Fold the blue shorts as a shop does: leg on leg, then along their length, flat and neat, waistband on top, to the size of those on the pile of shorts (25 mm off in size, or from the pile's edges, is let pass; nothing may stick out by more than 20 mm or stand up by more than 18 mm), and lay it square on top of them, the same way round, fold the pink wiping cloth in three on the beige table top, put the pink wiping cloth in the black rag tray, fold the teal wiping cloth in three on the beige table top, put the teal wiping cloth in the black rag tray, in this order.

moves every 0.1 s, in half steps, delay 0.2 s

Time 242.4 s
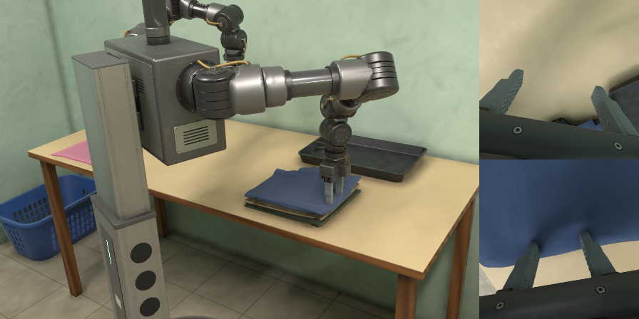C523 R566686603500600500560500580057e581580556 L495640720500600500599500516090e439552739

R520492530
R531498541
R539498553
R540498560
R541498562
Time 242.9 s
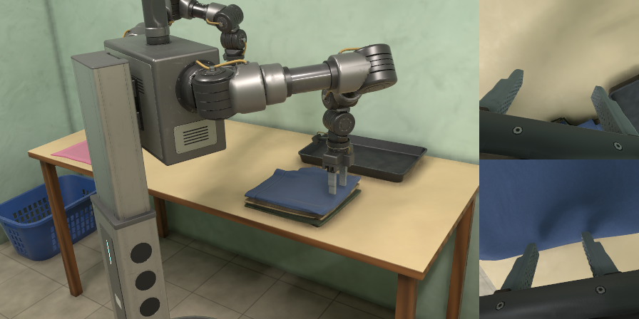C523 R571682610500600500560500580057e580578562 L495639720500600500599500516090e439552739

R541500558
R537500552
R532500543
R521504528
R513510516
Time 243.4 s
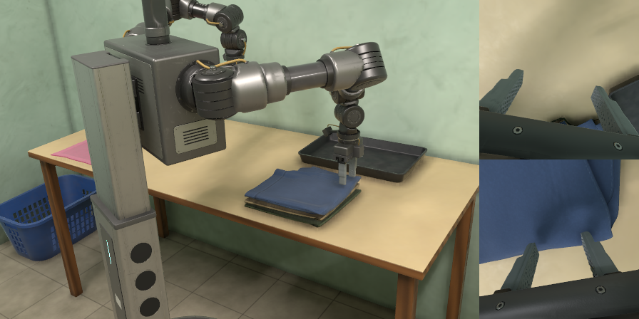C523 R581682624500600500560500580057e576580574 L495640720500600500599500516090e439552739

R508520507
R506526507
R503524503
R501518503500500500497
R500510500
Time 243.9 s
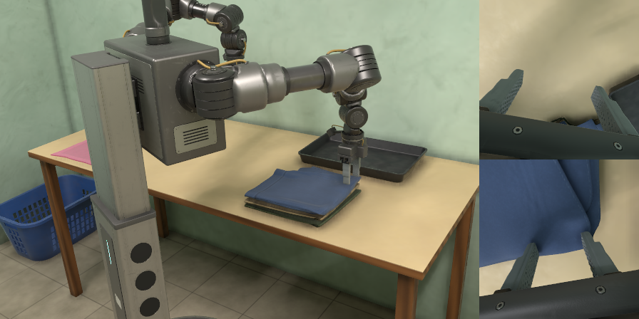C523 R584686628500600500560500580057e575584577 L495639720500600500599500516090e439552739

hold
hold
hold
hold
R500504500
R500506500501500498503
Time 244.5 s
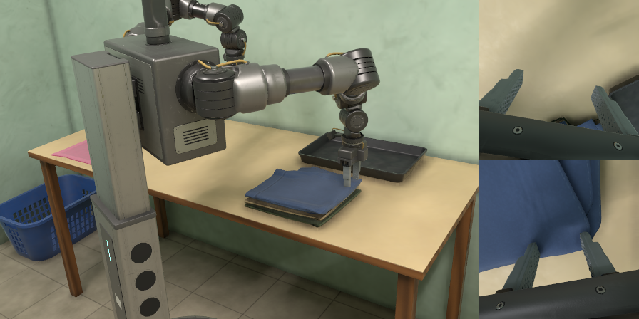C523 R584688628500600499560501580054e574584578 L495640720500600500599500516090e439552739

R500508500
R500508500500500500500
R501510498500500500497
R501508498
R501506498
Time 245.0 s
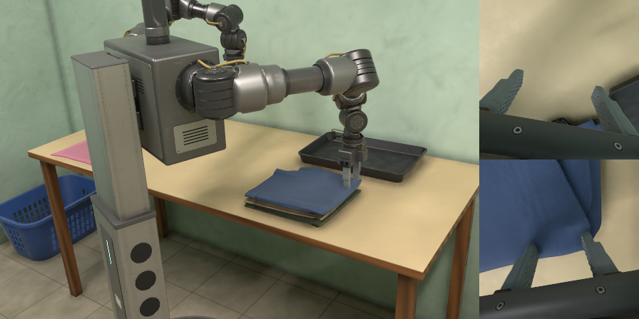C523 R584689628500600499560500580057e574585578 L494640720500600500599500516090e439552739

R500508500
R500510500
hold
R500508500
R500510500
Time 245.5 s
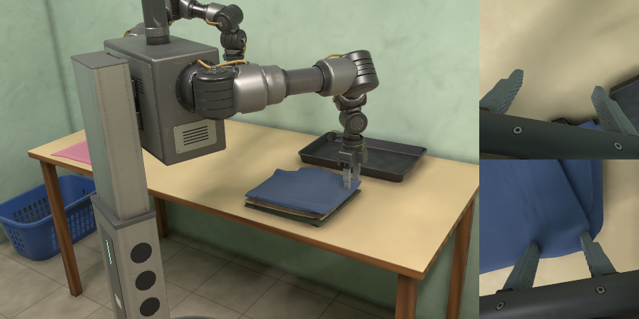C523 R584690628500600499560500580054e574586578 L494639720501600500599500516090e439552739

R500512500500500500503
hold
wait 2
R500510500503500499497
hold
hold
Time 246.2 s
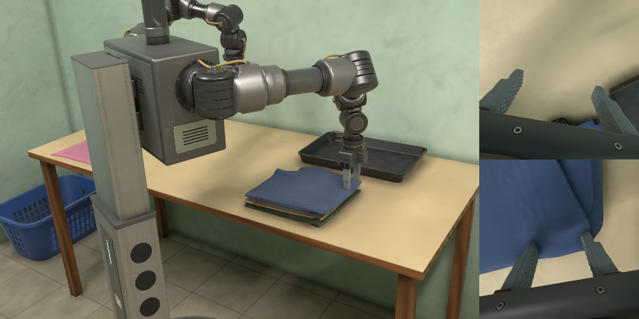C523 R584690628500600499560501580057e574586579 L494640720501600500599500516090e439552739

hold
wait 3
R500500500500498500497
R497486501501498498496
R497470503503500499500
R495456502503500499497
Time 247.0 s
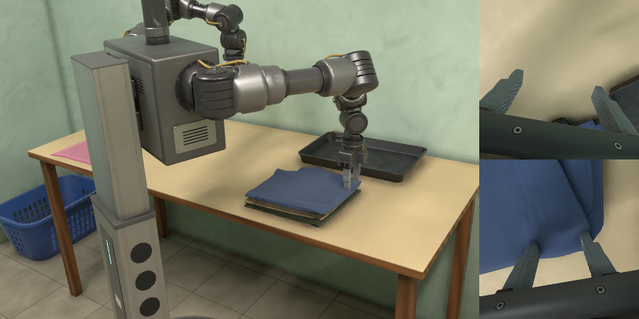C523 R584689628500600499560501580051e574585578 L494639720500600500599500516090e439552739

R490450503
R485452505
R475458507
R466460510500500500497
R452464513
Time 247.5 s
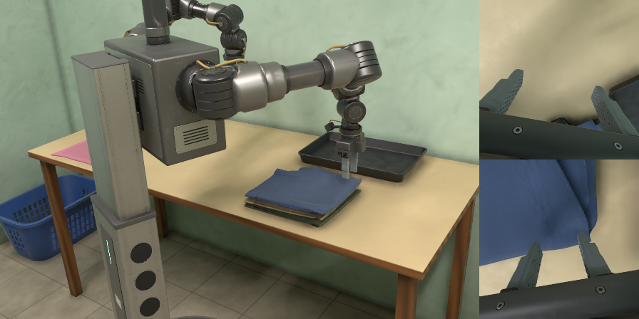C523 R581678629501600500560499580047e575577576 L495639720500600500599500516090e439552739

R440464514
R429468516
R421470519500500500496
R423478520
R427484520
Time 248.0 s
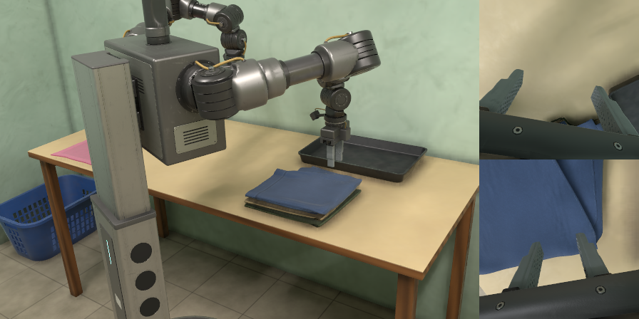C523 R567670632501600500560499580040e573571579 L495639720500600500599500516090e439552739

R441488512
R452492511
R474496506
hold
hold
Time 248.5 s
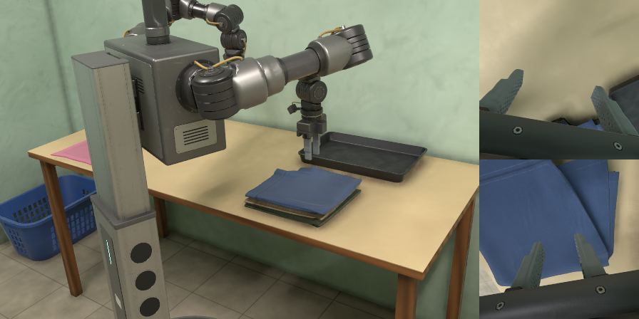C523 R552666636501600500560499580040e570570585 L495640720500600500599500516090e439552739

R501500498
hold
R492502503500500500493
R478504512
R460510523499500502482
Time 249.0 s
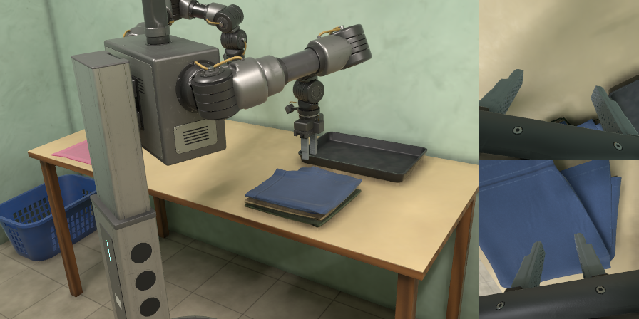C523 R551666636501600500560499580040e570570585 L495640720500600500599500516090e439552739

R448514531
R443518533500500500490
R445518534500500500500
R448522531500500500495
R454524529
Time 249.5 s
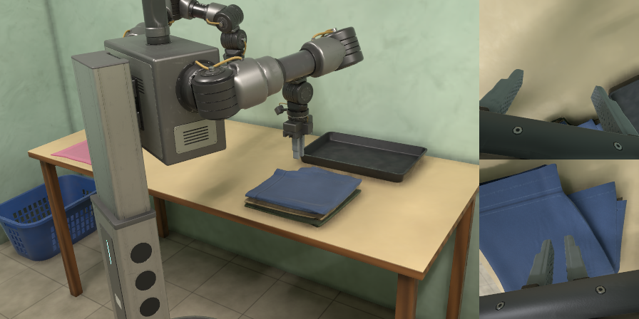C523 R540669643500600500560500580012e564574595 L495640720500600500599500516090e439552739

R460524525500500500495
R466526520
R473528517
R479528513
R485528511
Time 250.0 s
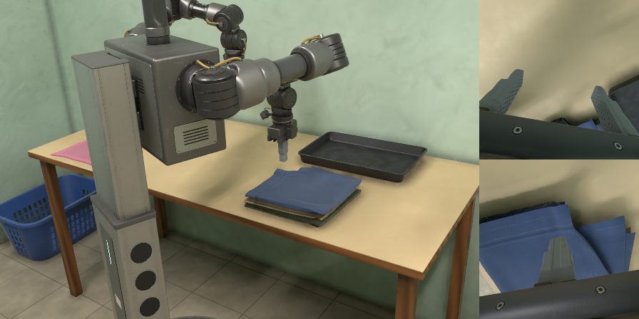C523 R529675649500600499560501580000e558580604 L495640720500600500599500516090e439552739

R490530509
R493530508
R495528507
R498524504
R499520502
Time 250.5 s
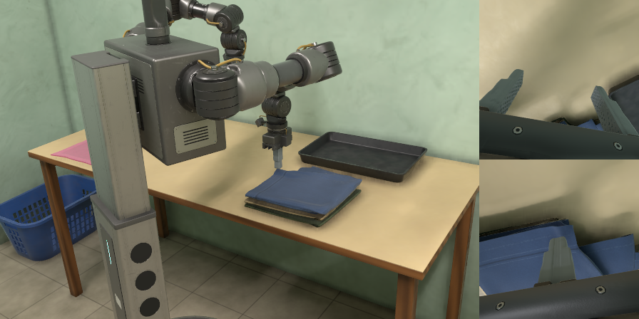C523 R526683652500600499560501580000e555585607 L495640720500600500599500516090e439552739

R500514500
hold
hold
hold
R500502500
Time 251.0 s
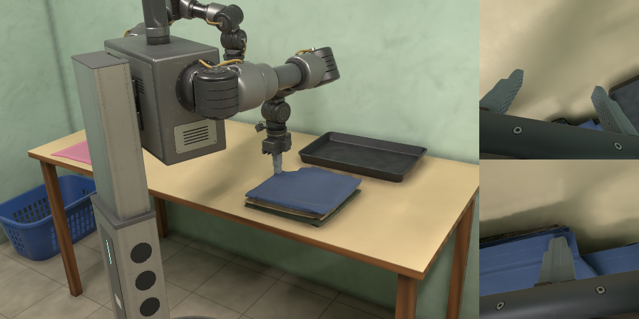C523 R526687652500600500560500580000e554588608 L495640720500600500599500516090e439552739

R500506500
R500510500
R500510500
R500512500
R500512500
R498512499
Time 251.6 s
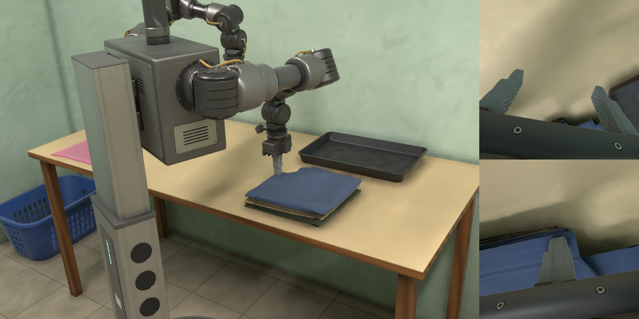C523 R526688652500600500560500580000e554589608 L495640720500600500599500516090e439552739

R500510500
R500510500
hold
hold
hold
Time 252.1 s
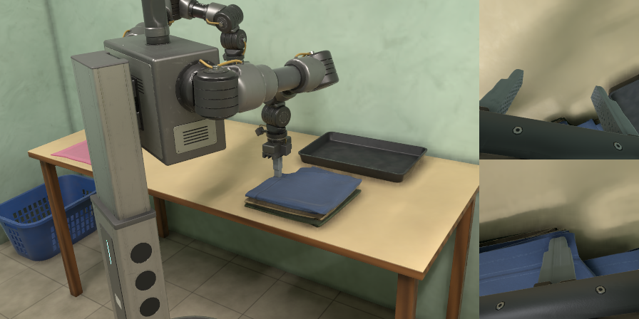C523 R526690652500600500560500580000e554590608 L494639720501600500599500516090e439552739

hold
hold
R498510499
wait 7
R500496500
R498482499
R498470499
R496460498501500503510
R496454498502502501507
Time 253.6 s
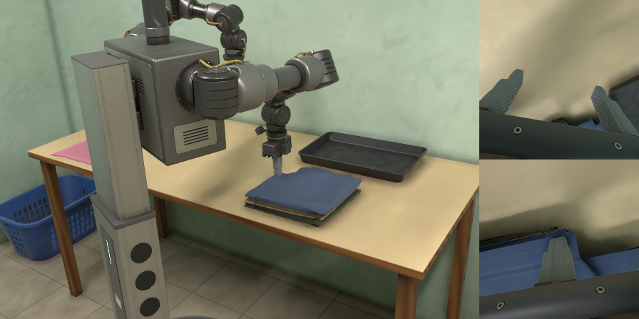C523 R526687652500600500560500580000e554588608 L495640720500600500599500516090e439552739

R494454498500502500510
R490456498
R484456502500502500513
R478458502500504500500
R471458503500506500510
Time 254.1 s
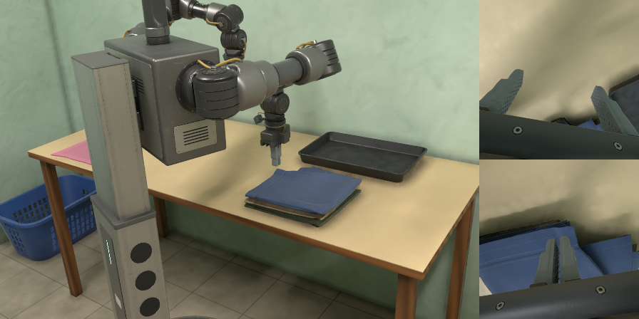C523 R525677652499600500560500580016e555580607 L495639720500600500599500516090e439552739

R467460502500508500500
R464462504500508500508e481468516
R464466504499508502500e475466518
R465470505499506502505e479470515
R472476504500506500500e485484511
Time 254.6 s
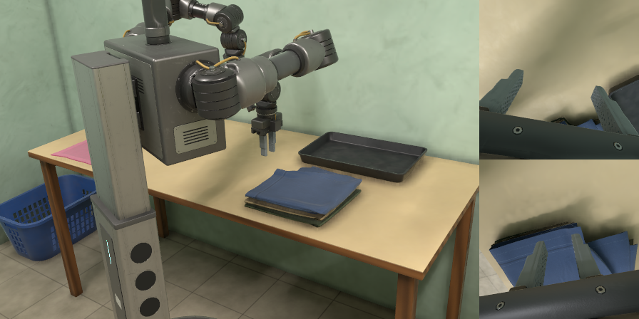C523 R517667653500600500565500576035e551573610 L495639720500600500599500516090e439552739

R480482502500504500500
R489492500
hold
hold
hold
